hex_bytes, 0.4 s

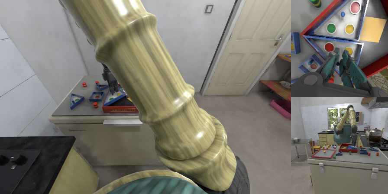R -214 444 608, -1 100 0, 59 1 -80, 11. Base. Head -43 40. Camera 1386, 0 64 77, 100 0 0

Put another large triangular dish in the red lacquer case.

7FD7EC91A800800800FF9800800800800800
